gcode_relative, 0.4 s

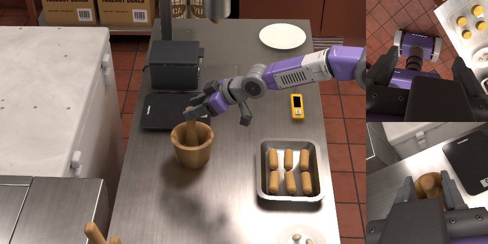R 340 -780 1086, 40 -69 -60, -87 -49 0, 46. L 464 -43 1182, 0 0 -100, 0 -100 0, 94. Camera 1160 211 2163, -47 -59 -66, -76 65 -4

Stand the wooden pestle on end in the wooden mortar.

T1 G91 G1 X-1.7 Y3.8 Z6.7 A0.0 B0.0 C0.0 S86.3
